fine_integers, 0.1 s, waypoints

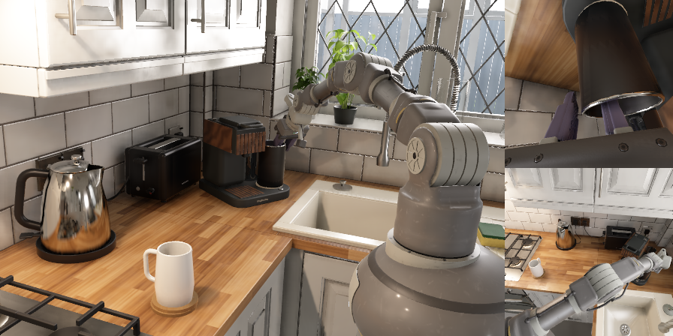R 539 -630 161, 47 -43 -77, 67 74 0, 33. Camera 40 925 564, 34 -89 -28, -93 -37 4
53907,-62961,16055,8900,23101,-3256,3282

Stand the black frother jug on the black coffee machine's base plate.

53914,-63024,17148,8904,23083,-3206,3282
